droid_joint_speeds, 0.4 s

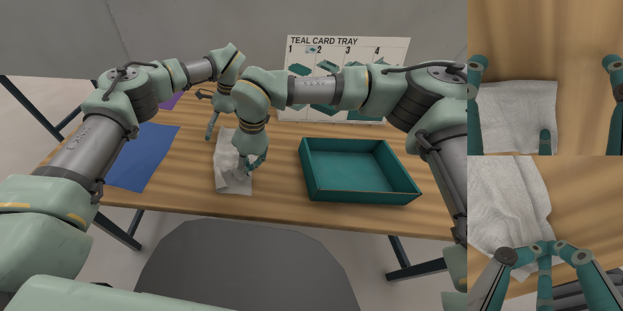R joints 98 11 -97 101 -114 100 20, 440 20 848, 0 -1 -100, -78 -62 0, 0, tips 0 -4 146, 4 5 147, -10 5 147. L joints 91 13 -95 55 -127 111 37, 633 133 824, 0 12 -99, 86 50 6, 142, tips 0 82 146, 71 -41 147, -71 -41 147. Torso joints 246. Base. Head 9 49. Camera 103 12 1278, 65 10 -75, 15 -99 0

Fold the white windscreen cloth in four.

[-0.09, 0.02, -0.02, 0.10, -0.09, -0.04, 0.23, 0.85, 0.000, 0.000, 0.000, 0.000, 0.000, 0.000, 0.000, 0.000, 0.000, 0.00, 0.00, 0.00, 0.00, 0.00, 0.00, 0.00, 0.00, 0.000, 0.000, 0.000, 0.000, 0.000, 0.000, 0.002, 0.000, -0.002, 0.000, 0.000, 0.000, 0.000, 0.00, 0.00]
